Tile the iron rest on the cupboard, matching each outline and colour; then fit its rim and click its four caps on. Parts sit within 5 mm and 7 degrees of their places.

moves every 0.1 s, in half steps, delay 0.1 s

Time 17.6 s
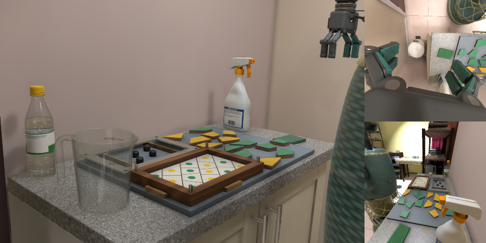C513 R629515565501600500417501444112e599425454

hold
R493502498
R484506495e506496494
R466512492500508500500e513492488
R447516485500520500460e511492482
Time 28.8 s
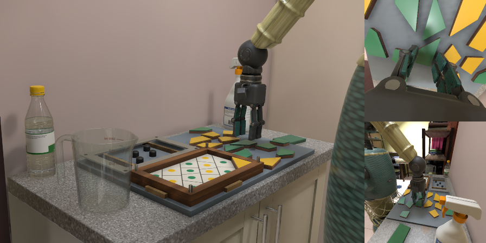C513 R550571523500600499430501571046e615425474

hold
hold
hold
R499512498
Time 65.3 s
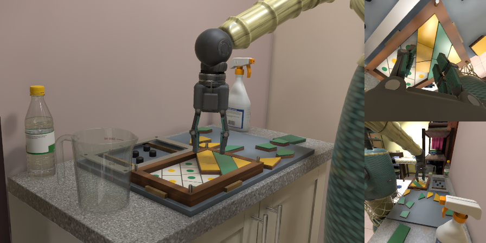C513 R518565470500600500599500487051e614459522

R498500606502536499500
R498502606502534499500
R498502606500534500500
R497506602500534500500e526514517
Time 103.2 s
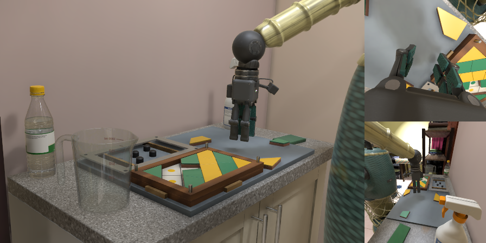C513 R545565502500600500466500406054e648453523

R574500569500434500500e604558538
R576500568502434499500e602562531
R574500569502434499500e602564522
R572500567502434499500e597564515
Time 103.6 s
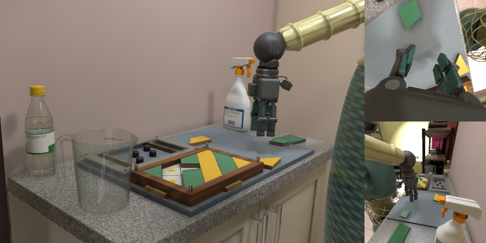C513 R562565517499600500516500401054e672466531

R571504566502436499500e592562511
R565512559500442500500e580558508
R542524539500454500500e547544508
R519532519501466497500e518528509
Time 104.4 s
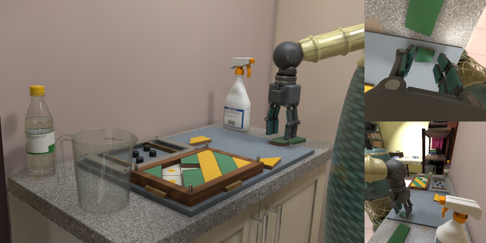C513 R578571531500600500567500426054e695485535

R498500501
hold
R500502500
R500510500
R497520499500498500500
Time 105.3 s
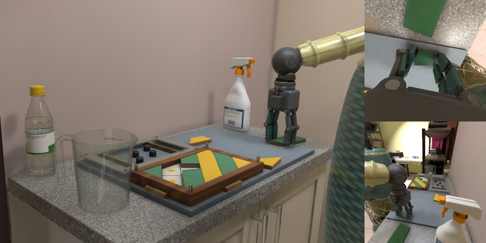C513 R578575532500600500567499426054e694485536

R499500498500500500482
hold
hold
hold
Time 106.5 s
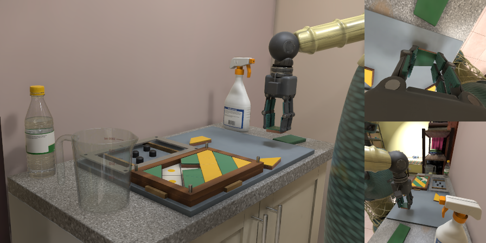C513 R569563523500600500578500437043e686478535

R425494421500476500500e408464506
R425500423499478503500e405472505
R425500423499478503500e401474500
R425500421498478501500e398476497
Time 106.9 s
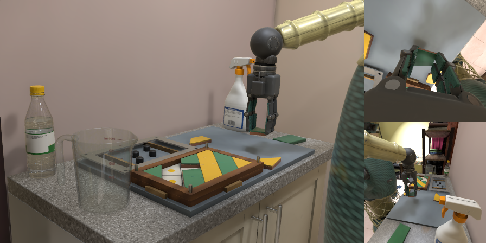C513 R555562508500600500586500450043e670472536

R425500421500478500500e398480495
R425500421501478502500e396482491
R425500421499478503500e398486488
R425500421498478501500e398490484
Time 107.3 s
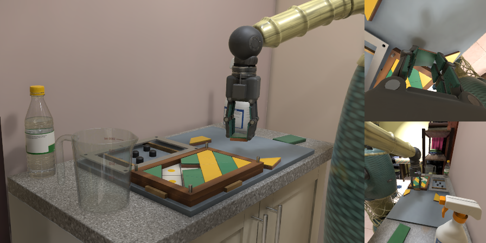C513 R538562491501600501594500465043e647467534

R423500422498476501500e397492480
R423500424499476503500e400496477
R425500423499478503500e402498475
R425500423499478503500e402502470
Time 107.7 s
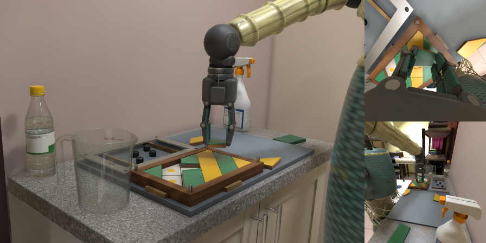C513 R522562473501600500598499482043e624464530

R426502425500478500500e404506468
R438510436500478500500e416512472
R453520452499478503500e436516483
R475526474499482503500e461518498
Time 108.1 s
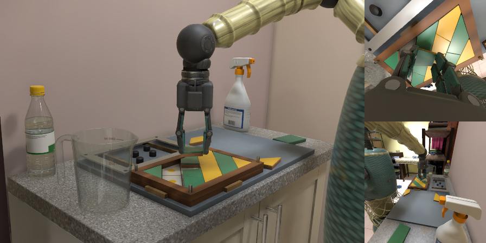C513 R507563458501600501600499499043e603465523

R493530492499488503500
R500526500
R503520501500498500500
R500512500
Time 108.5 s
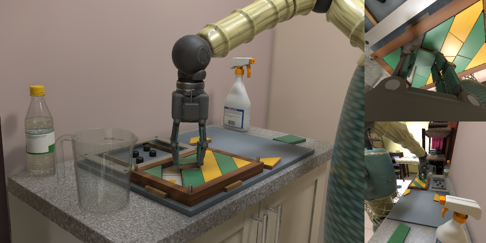C513 R505569456500600500600500507043e597469523

R500506500
hold
hold
hold
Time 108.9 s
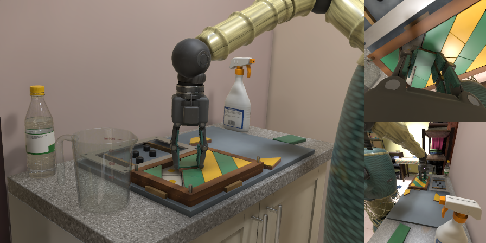C513 R505571456500600500600500507043e596469523

hold
R506500500
R513500502
R511500503
R504502501500500500511
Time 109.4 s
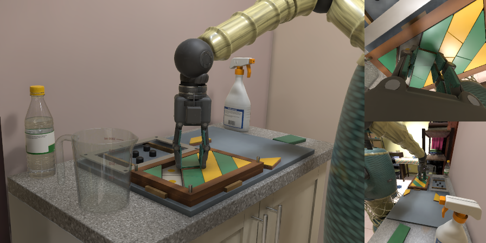C513 R507571457500600500600500507043e597469523

hold
hold
hold
R500498500
R500488500
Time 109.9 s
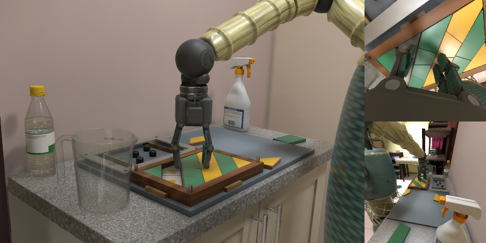C513 R507571457500600500600500507054e598469523

R504478501500502500500
R525474511500510500500e533488506
R549474522500520500500e559484513
R574484535500526500500e582480520
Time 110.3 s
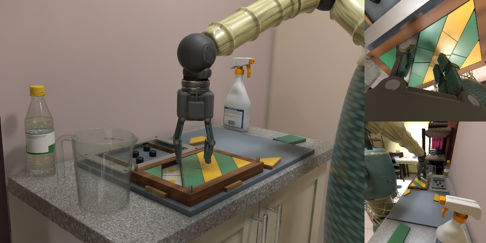C513 R511567458500600500600500502054e605466524

R589494543500526500500e596482524
R597500547499526498500e607488525
R599500548499526498500e612492521
R599500546499526498500e610494517
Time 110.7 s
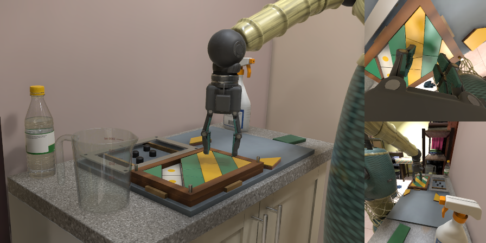C513 R528565467500600500599501484054e622463528

R597500547499526498500e614498514
R594504546501524497500e611504511
R585510542501524497500e599510508
R557522528501524497500e561508506
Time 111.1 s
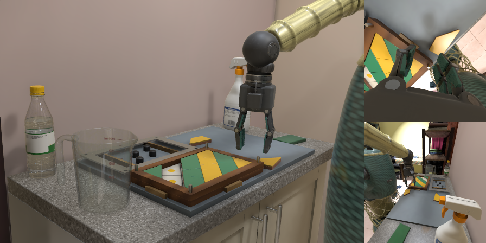C513 R549566477499600500594500466054e647463532

R527532512499522498500
R506526505501514497500
R501512502502506499500
hold
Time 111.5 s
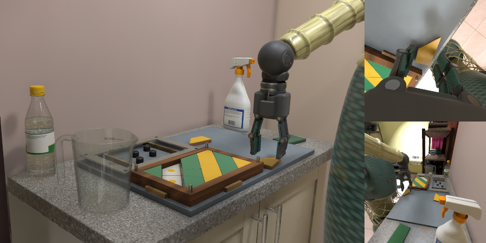C513 R557571481500600500588500452054e655465532

hold
R499500498
R499500498
hold
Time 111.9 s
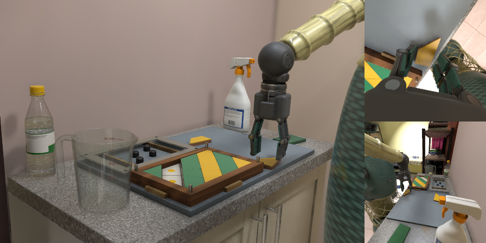C513 R557571481500600500587500451054e655465532

hold
R500510500
R499520498
R499522498
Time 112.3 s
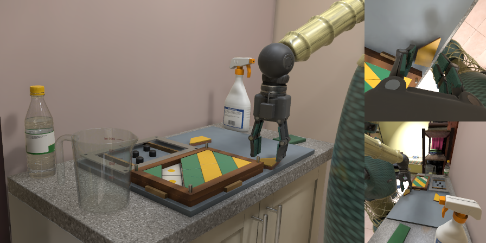C513 R557573481500600500587500451054e654465532

R500518500
hold
R500502500
R497500499500500500482
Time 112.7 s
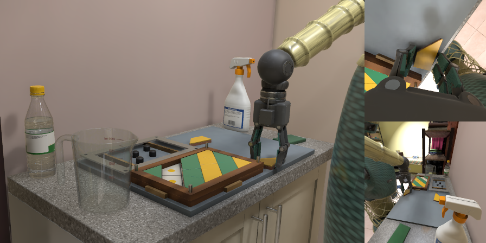C513 R557576481500600500587500451054e652465533

hold
R500500500
hold
R500498500
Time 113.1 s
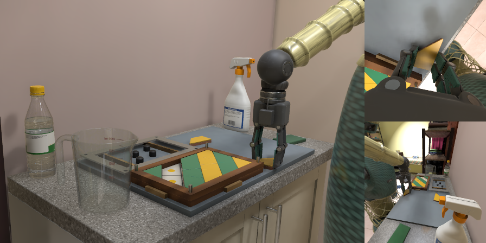C513 R557576481500600500587500451043e652465533

R500488500
R497474499500500500490
R490456495500492500500e510494497
R476444491500482500500
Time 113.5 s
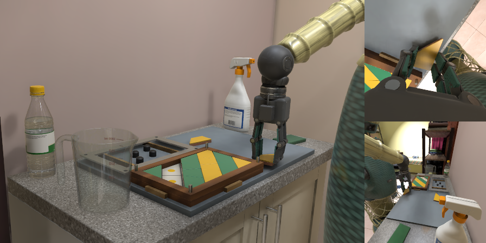C513 R557572481500600500588500452043e654464532

R449450478499480498500
R422462466499480498500e420484487
R405480459500480500500e400492488
R403494459501480502500e393498488
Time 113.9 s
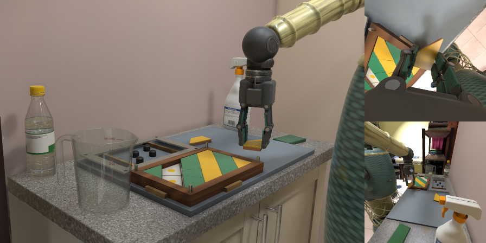C513 R544562475501600500594499466043e645461530

R405500459499480503500e395502485
R405500459499480503500e398506482
R403500457501480502500e398510478
R403502459501480502500e400514477
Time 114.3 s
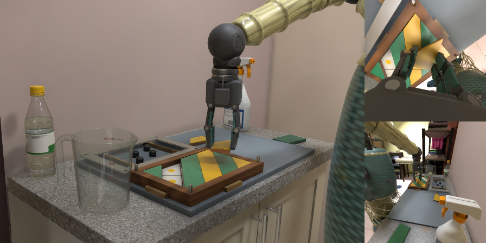C513 R523562466501600500598499481043e621462527

R403500459501480502500e404516474
R406502461499480503500
R418506465499480503500
R437510474501480502500
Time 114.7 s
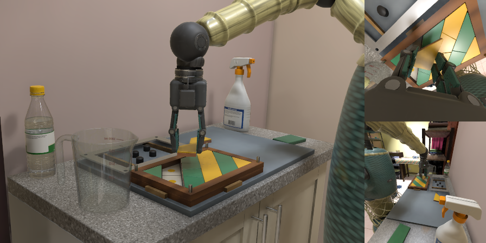C513 R502562457501600500600499496043e600465521

R464518486501484502500
R489524497501490502500e483522507
R501522502e493518511
R501514502500498500500e497508505
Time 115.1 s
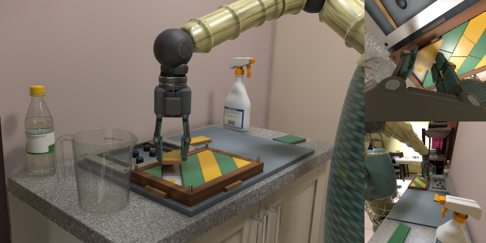C513 R496567455500600500600500507043e590469519

R499508498e498502501
R502504499500500500500
hold
hold
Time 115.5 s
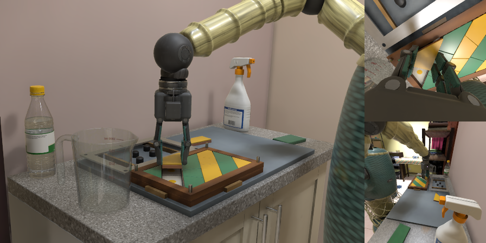C513 R496568455500600500600500507043e590470519

hold
hold
R500502500
R500504500
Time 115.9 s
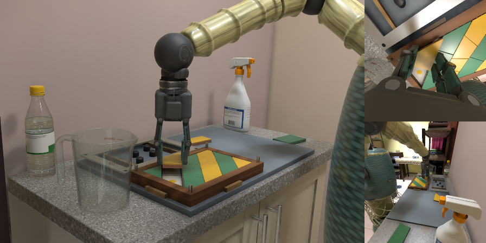C513 R496568455500600500600500507043e590470520

R499508498
R499510498
R500508500
R500506500
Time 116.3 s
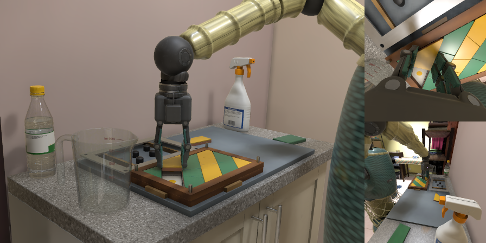C513 R496570455500600500600500507043e589471519

hold
R500500500
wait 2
R499498503
R499500504
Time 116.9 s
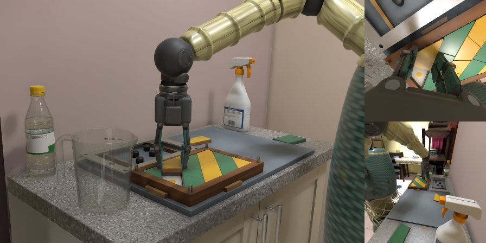C513 R496571455500600500600500507043e589471520

hold
R501502502500500500510
hold
hold
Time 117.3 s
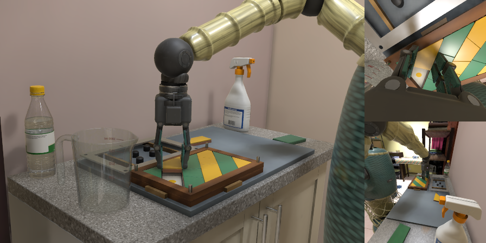C513 R496571455500600500600500507049e589471520

hold
R499498498
R499490498
R501478504500502500500
R505472523500512500500
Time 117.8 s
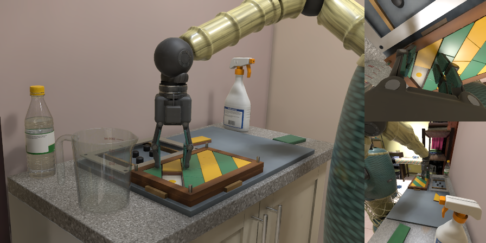C513 R496570455500600500600500507053e589471520

R511472549500524500500
R518482576500530500500e552492525
R523494591500532500500e559502534
R523502600500530500500e558504532
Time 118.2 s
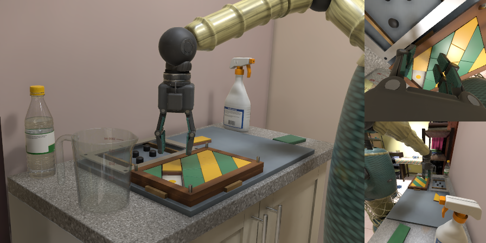C513 R499565468500600500599500489053e601468524

R523500600500530500500e557504528
R523500600502532499500e557504526
R524500602502530499500
R524500602502530499500
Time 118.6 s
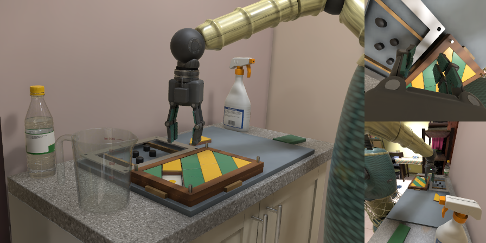C513 R504565487500600500595500468053e610469529

R523500600500532500500
R523500598500532500500e544510520
R524500602502530499500e542512520
R523506598501530497500e535510516
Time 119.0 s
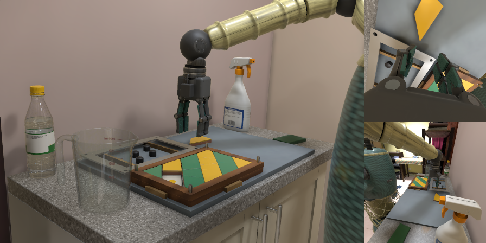C513 R509565510499600499585500447053e622471534

R520510588502530499500e527510512
R512522557502530499500
R506532525502526499500
R502524506502516499500
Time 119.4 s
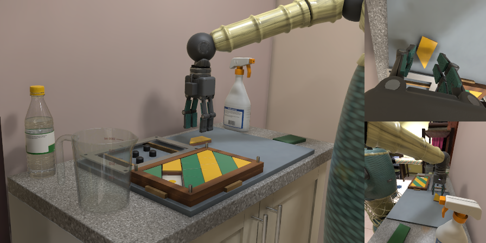C513 R513567528500600500570500429053e628473537

R500510500
hold
R499500498500500500500
hold
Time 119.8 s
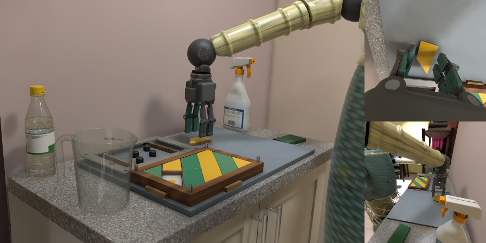C513 R513571529500600500565500424053e627473537

hold
R502510499
R502522499
R500524500
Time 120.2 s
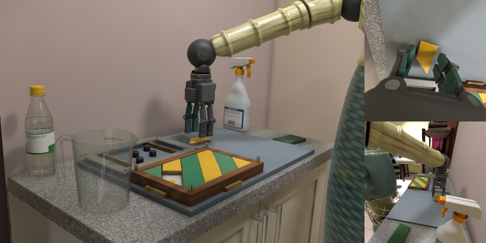C513 R513571529500600500565500424053e627473537

R497516499
R499508498
hold
hold
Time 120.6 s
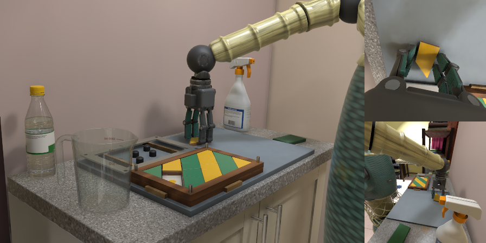C513 R513575529500600500565500424053e626475537

R500498500500500500482
hold
hold
hold
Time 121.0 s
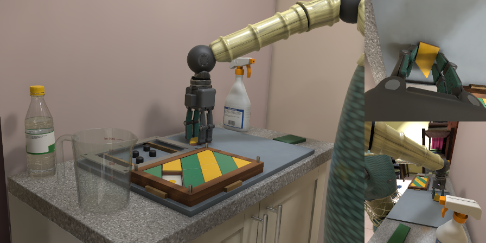C513 R513575529500600500565500424043e626475537

hold
R499490498
R499476498500498500500e506496498
R496454489500490500500e510492497
R496442474500480500500
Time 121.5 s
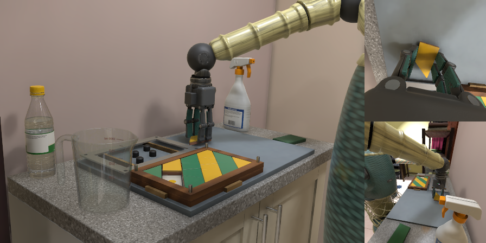C513 R513573529500600500565500424043e626474537

R490448442500474500500
R483464413500474500500
R481482399500474500500e469484481
R482494397500474500500e464492484
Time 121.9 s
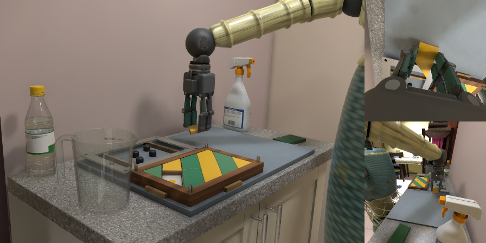C513 R511563517500600500577500437043e625469534

R482498397498474501500
R481498395498474501500
R481500395500474500500
R480500397500474500500e448494476
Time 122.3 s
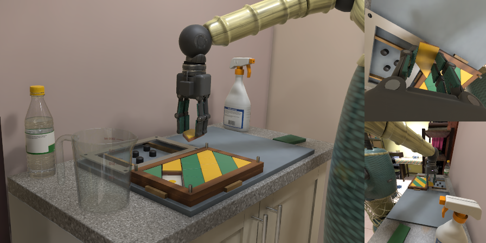C513 R507562494500600500588500453043e616466529

R480498397498474501500e447500479
R482500397497474499500e445496473
R482498397498474501500e444494469
R481498395500474500490e442496468
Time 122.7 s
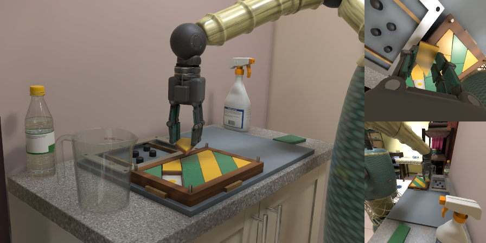C513 R503562472500600500596500472043e604465523

R482500397500476500500
R481502401498476501500
R485504412498474501500
R489508432498474501500e455512478
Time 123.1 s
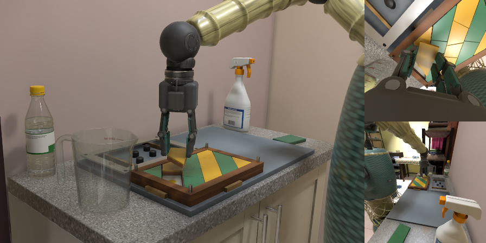C513 R499562449500600501600500491042e591463514

R494518462498480501500e471520495
R498526488498486501500e483520505
R500522500e492514507
R501512502500498500500
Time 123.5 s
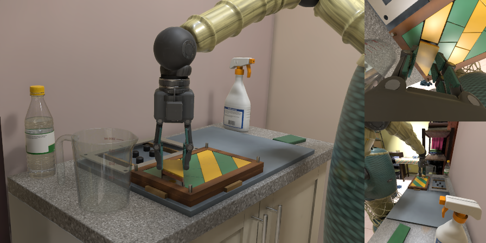C513 R497566439500600500600500506042e584466512

R500506500
hold
hold
R500500500
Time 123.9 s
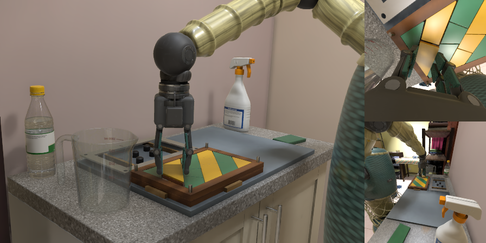C513 R497568439500600500600500507042e583467512

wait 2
R501502497
R501504496
R501508496
R499510498
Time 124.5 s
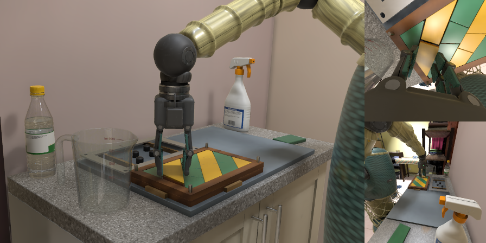C513 R497569439500600500600500507042e583467512

R500508500
R500506500
hold
hold
